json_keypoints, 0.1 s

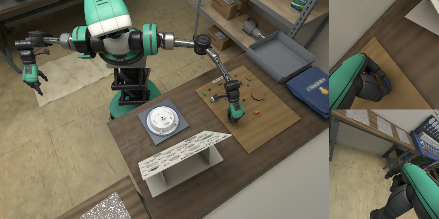R 398 -382 1013, 0 0 -100, 100 1 0, 55, tips 15 -1 125, 15 94 125, 6 43 74, -10 40 66, -22 39 60. L 534 661 825, 0 0 -100, -93 -36 0, 1, tips 15 -34 124, 16 -57 126, 6 -44 68, -10 -40 60, -21 -39 54. Base. Camera 1056 301 1870, -50 -2 -87, 1 100 -3
{"right": {"points": [397.5, -382.2, 1133.4, 360.3, -382.4, 1013.3, 435.1, -381.9, 1013.4], "thumb": [15.0, -1.0, 124.5], "index": [14.8, 94.4, 125.1], "middle": [6.1, 43.4, 74.5], "ring": [-9.7, 40.4, 66.0], "little": [-21.6, 39.2, 60.0]}, "left": {"points": [533.9, 660.2, 945.5, 524.1, 656.8, 825.5, 543.4, 664.3, 825.5], "thumb": [15.2, -34.4, 124.3], "index": [15.9, -56.5, 126.0], "middle": [6.2, -43.7, 68.1], "ring": [-9.6, -39.9, 60.0], "little": [-20.7, -39.2, 54.4]}, "base": [0.0, 0.0, 0.000]}

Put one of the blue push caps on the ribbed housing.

{"right": {"points": [397.5, -382.1, 1133.4, 360.5, -382.3, 1013.3, 434.9, -381.8, 1013.4], "thumb": [15.1, -0.9, 124.5], "index": [14.6, 94.2, 125.9], "middle": [6.1, 43.4, 74.6], "ring": [-9.7, 40.4, 66.5], "little": [-21.4, 39.2, 60.1]}, "left": {"points": [534.1, 660.3, 952.1, 524.6, 656.9, 832.1, 543.3, 664.2, 832.1], "thumb": [16.0, -42.0, 122.3], "index": [17.0, -49.1, 123.3], "middle": [6.2, -43.7, 65.0], "ring": [-9.7, -40.0, 58.4], "little": [-20.6, -40.0, 53.4]}}
